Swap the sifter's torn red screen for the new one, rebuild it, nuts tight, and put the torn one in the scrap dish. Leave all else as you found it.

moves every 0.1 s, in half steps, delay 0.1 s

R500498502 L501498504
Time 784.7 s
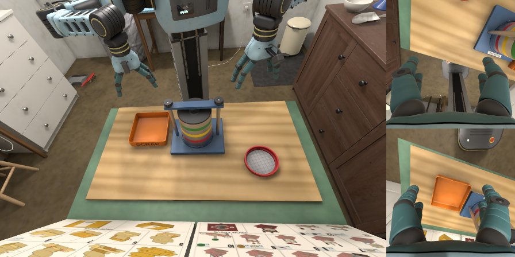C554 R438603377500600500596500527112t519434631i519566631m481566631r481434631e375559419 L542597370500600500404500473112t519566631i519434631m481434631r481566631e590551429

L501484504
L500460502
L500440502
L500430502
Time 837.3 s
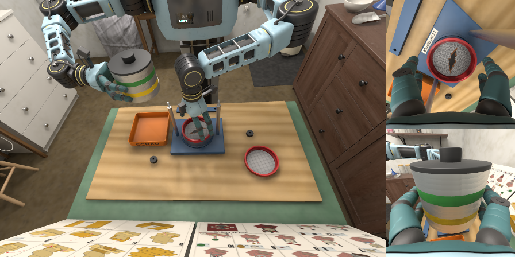C554 R450578353598505483483500401105t518441631i519561632m481560632r481440632e370559434 L491625346500600501555501416112t518566631i519434631m481434631r481566631e561559375

L502500502
hold
L502502502
R502496502 L502514502
L502526502
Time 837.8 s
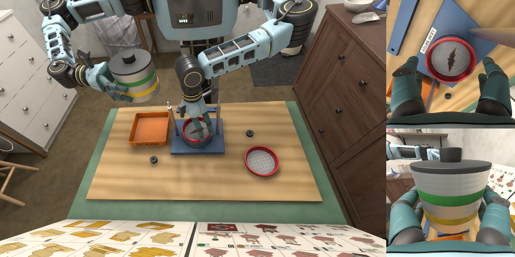C554 R449578353598505483483500401105t518441631i519561632m481560632r481440632e370559434 L491625346500600500555500416112t518566631i519434631m481434631r481566631e561560375

L500534502
L500532502
L502520502
Lt500494500i500506500m500506500r500494500
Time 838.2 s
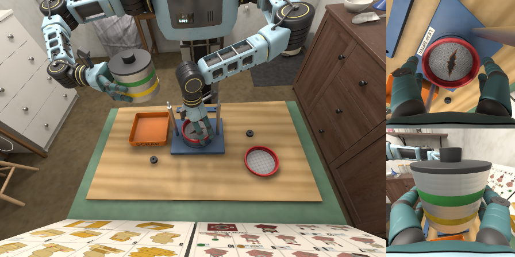C554 R449578353598505483483500401105t518441631i519561632m481560632r481440632e370559434 L490631346500600500555500416112t518566631i519434631m481434631r481566631e560562375

Lt500488500i500512500m500512500r500488500
Lt500488500r500488500
Lt500499501i500501501m500501501r500498501
Lt500495503i500510504m500509504r500491504
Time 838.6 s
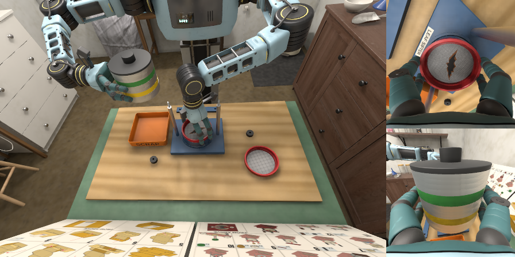C554 R449578353598505483483500401105t518441631i519561632m481560632r481440632e370559434 L491631346500600500555500416104t518559630i519439630m481439631r481559630e560562375

Lt500489503i500520505m500519505r500483504
L502496504t500487503i500523505m500522505r500480504
L502478504i500521504m500520504
L502458508
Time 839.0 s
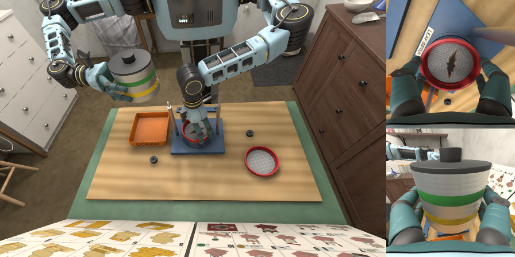C554 R449578353598505483483500401105t518441631i519561632m481560632r481440632e370559434 L491631346500600500555500416102t519559632i519440632m481441633r481559632e561562375

L504446532r500480503
L504450564
L504464604
L508478634500502500500
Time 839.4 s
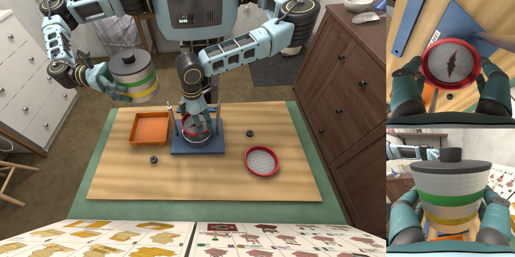C554 R449578353598505483483500401105t518441631i519561632m481560632r481440632e370559434 L491623352500600499555500416103t519559632i519440632m481441633r481559632e565558375

L517490645500514500500
L530498636502530500500
L562512600502564498500
L592526559502596498500e580498523
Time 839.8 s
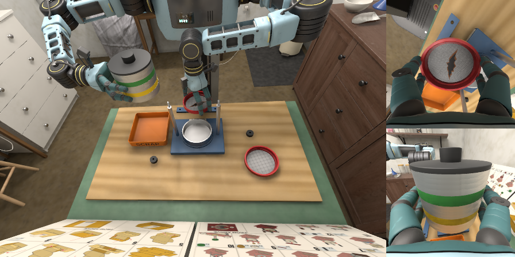C554 R449578353598505483483500401105t518441631i519561632m481560632r481440632e370559434 L494621376500600499545499411103t519559632i519440632m481441633r481559632e572557377

L611536519502618498500
L618538497502626498500
L619540485502630498500
L617542481502628498500
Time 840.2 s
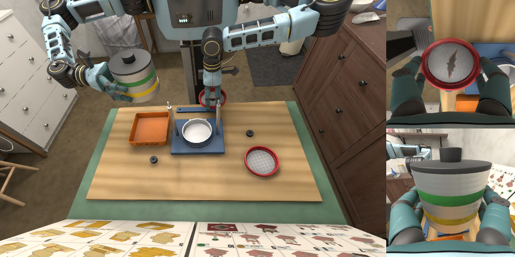C554 R450578353598505483483500401105t518441631i519561632m481560632r481440632e370559434 L513627379499600499477499403103t519559632i519440632m481441633r481559632e590557384

L611552481500616498500
L597562484500598498500
L568562492500564500500
L536552496t500490502i500515503m500514503r500485503
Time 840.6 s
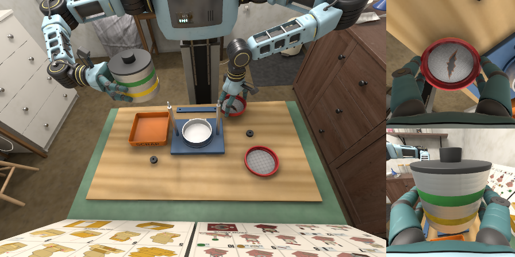C554 R449578353598505483483500401105t518441631i519561632m481560632r481440632e370559434 L531637375500600500421500439102t519559632i519440632m481441633r481559632e603560394

L512532501498510500500t500497501i500505501m500505501r500495501e498506500
L502514502498502498500t500501500i500499500m500499500r500501500
Lt500503500i500498500m500499500r500503500
hold
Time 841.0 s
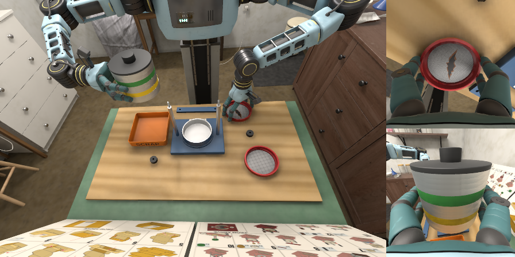C554 R449578353598505483483500401105t518441631i519561632m481560632r481440632e370559433 L534642375500600500416500446106t519560632i519438632m481439632r481560632e603560394

Lr500502501
Lt500501501
hold
Lm500501501
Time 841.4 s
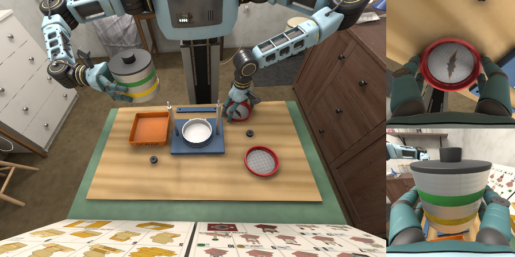C554 R450578353598505483483500401105t518441631i519561632m481560632r481440632e370559433 L534642375500600500416500446110t519564632i519437632m481439633r481563633e603560394

Lt500499500m500500501
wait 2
L502474500m500501500
L504446496500494500500
L514420473500470500500
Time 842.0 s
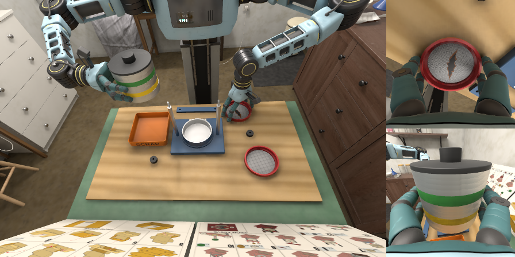C554 R449578353598505483483500401105t518441631i519561632m481560632r481440632e370559434 L534640375500600500416500445109t519563632i519437632m481438633r481563633e604559394

L525412446500440500500t500502499i500499500m500498499r500501499
L539430417500410500500i500498500m500497499r500502499
L546458397500388500500t500503499i500497499m500496498
L547488383500378500500r500502499e489494489
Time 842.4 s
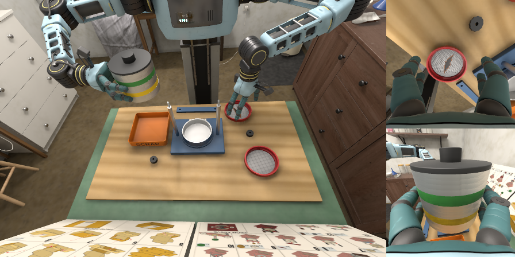C554 R449578353598505483483500401105t518441631i519561632m481560632r481440632e370559433 L538627365500600500443500418112t519564631i519436632m481437632r481564632e606555397

L541506377500374500500e474502474
L532518374498374500500e458506461
L522524372498374500500m500499500
Rt501535502i499445498m499448498r499552498 L512532371498378498500
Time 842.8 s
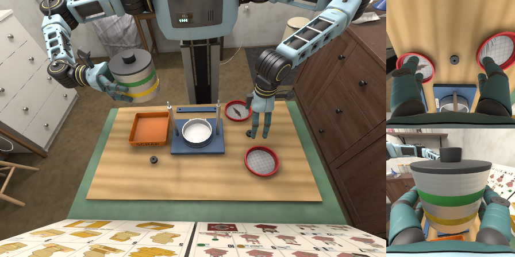C554 R450578353598505483483500401105t518441631i519561632m481560632r481440632e370559434 L545628343500600501516501401112t519566631i519434631m481435631r481565631e600556391

L504534374498386500500
L499534390498418498500
L497528416496452500500
L497518450496480498500
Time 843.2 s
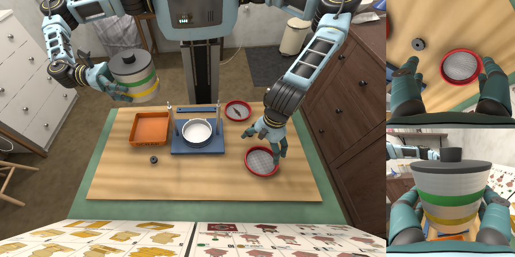C554 R450578353598505483483500401105t519441631i519561632m481560632r481440632e370559434 L546634321500600502571502429112t519566631i519434631m481434631r481566631e586560382

hold
hold
L502500502498500500500
hold
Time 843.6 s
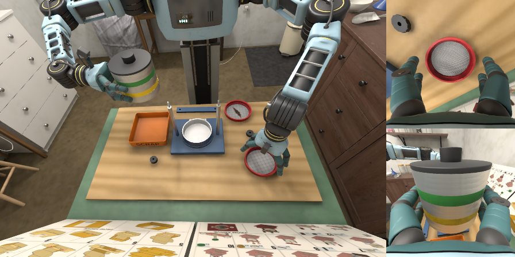C554 R449578353598505483483500401105t519441631i519561632m481560632r481440632e370559434 L545635316500600500574500433112t519566631i519434631m481434631r481566631e583561381

L502502502
L500514504
L500528504
L500536504
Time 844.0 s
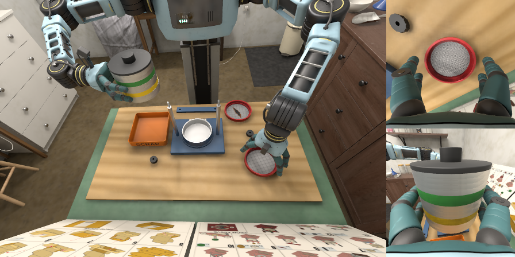C554 R449578353598505483483500401105t519441631i519561632m481560632r481440632e370559434 L545638316500600500574500433112t519566631i519434631m481434631r481566631e583562381

L500534502
L500522502
Lt500494500i500506500m500506500r500494500
Lt500488500i500512500m500512500r500488500
